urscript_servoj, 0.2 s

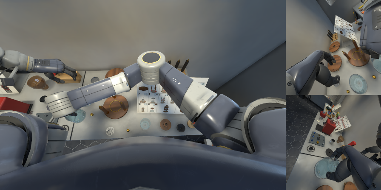R joints -38 76 -87 72 46 -60 50, 238 357 274, 2 6 -100, 38 92 6, 46, tips 15 13 124, 24 73 125, 6 74 126, -10 42 56, -22 42 51. L joints 87 89 -96 87 129 -72 -79, 402 373 313, 2 -5 -100, -33 94 -5, 44, tips 15 -17 124, 24 -76 125, 6 -76 125, -10 -41 66, -21 -39 60. Torso joints 710. Base. Head -3 66. Camera 92 2 768, 41 -2 -91, -5 -100 0
servoj([-0.6681, 1.3273, -1.5100, 1.2483, 0.7958, -1.0461, 0.8795]) # right
rq_move(133) # right
set_thumb([0.015, 0.013, 0.124]) # right
set_index([0.024, 0.073, 0.125]) # right
set_middle([0.006, 0.074, 0.126]) # right
set_ring([-0.010, 0.042, 0.056]) # right
set_little([-0.022, 0.042, 0.051]) # right
servoj([1.5246, 1.5601, -1.6820, 1.5234, 2.2510, -1.2630, -1.3802]) # left
rq_move(138) # left
set_thumb([0.015, -0.017, 0.124]) # left
set_index([0.024, -0.076, 0.125]) # left
set_middle([0.006, -0.076, 0.125]) # left
set_ring([-0.010, -0.041, 0.066]) # left
set_little([-0.021, -0.039, 0.060]) # left
set_torso([0.710])
set_base([0.000, 0.000, 0.0000])
set_head([-0.0506, 1.1501])

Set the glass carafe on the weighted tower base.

servoj([-0.5079, 1.3339, -1.5191, 1.4293, 0.7608, -1.1577, 0.9862]) # right
rq_move(173) # right
set_thumb([0.015, 0.031, 0.122]) # right
set_index([0.022, 0.065, 0.124]) # right
set_middle([0.006, 0.064, 0.123]) # right
set_little([-0.021, 0.041, 0.052]) # right
servoj([1.5264, 1.5610, -1.6813, 1.5243, 2.2513, -1.2641, -1.3808]) # left
set_thumb([0.015, -0.016, 0.124]) # left
set_ring([-0.010, -0.040, 0.066]) # left
set_little([-0.021, -0.039, 0.059]) # left
set_base([0.000, 0.000, -0.0005])
